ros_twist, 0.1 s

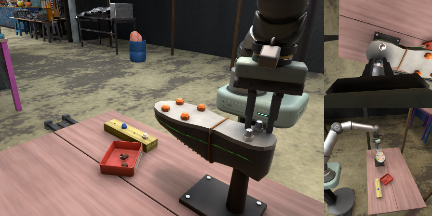R 602 242 214, 0 0 -100, 32 -95 0, 27. Base. Camera 1050 372 430, -71 -59 -40, -64 77 2

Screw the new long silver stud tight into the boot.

twist: {linear: {x: 0.002, y: 0.000, z: 0.050}, angular: {x: 0.00, y: 0.00, z: 0.00}}
gripper: {position: 0.027}
cmd_vel: {linear: {x: 0.000, y: 0.000}, angular: {z: 0.00}}
